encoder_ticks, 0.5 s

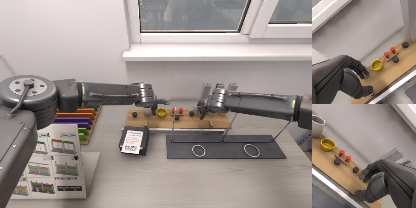R joints 91 42 -116 89 52 -45 71, 620 -211 141, 0 0 -100, 100 -2 0, 24, tips 13 21 105, 20 58 105, 6 58 106, -8 34 55, -18 33 50. L joints 92 16 -113 79 57 -50 84, 625 6 163, 0 -11 -99, -100 2 0, 24, tips 13 -21 104, 20 -58 105, 5 -58 105, -8 -34 55, -18 -33 50. Torso joints 738. Base. Head 0 43. Camera 138 -1 664, 73 0 -68, 0 -100 0
3086,2521,733,3060,2643,1531,2858,24,13,21,105,20,58,105,6,58,106,-8,34,55,-18,33,50,3091,2227,761,2951,2695,1479,3004,24,13,-21,104,20,-58,105,5,-58,105,-8,-34,55,-18,-33,50,738,0,0,2048,2047,2537

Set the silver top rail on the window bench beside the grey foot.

2940,2469,757,2943,2530,1602,2912,25,13,21,104,20,58,105,6,58,106,-8,34,55,-17,33,49,2962,2177,732,2828,2589,1561,3049,24,13,-21,104,20,-58,105,5,-58,105,-8,-34,54,-18,-33,49,740,0,0,2048,2047,2537
